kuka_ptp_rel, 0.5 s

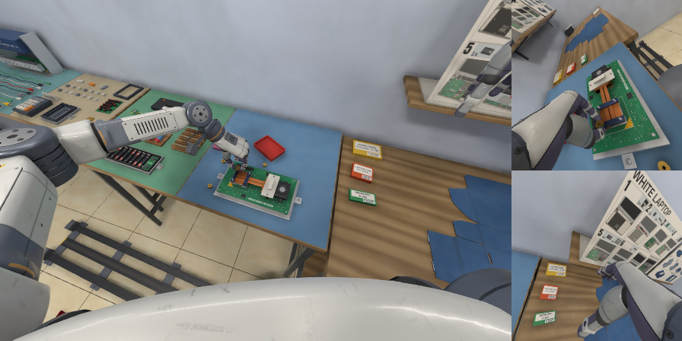R joints 135 83 -100 121 -106 114 -102, 410 -449 367, 0 0 -100, 62 -79 0, 96, tips 15 -12 123, 21 106 124, 4 106 125, -13 107 122, -28 104 102. L joints 80 29 -95 86 113 -57 -58, 516 22 61, 0 1 -100, 24 97 1, 4, tips 15 -34 124, 16 -59 125, 6 -45 63, -10 -43 56, -22 -41 51. Torso joints 693. Base. Head -5 54. Camera 123 -6 575, 59 -5 -81, -9 -100 0

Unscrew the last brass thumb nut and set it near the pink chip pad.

R: PTP_REL {A1 0.23, A2 -0.30, A3 0.20, A4 -0.32, A5 0.23, A6 0.30, A7 -0.14}
L: PTP_REL {A1 11.14, A2 2.65, A3 -15.65, A4 14.85, A5 -32.25, A6 19.32, A7 64.36}
L: GRIP(0.0)
SET_torso({t1 -3.0})
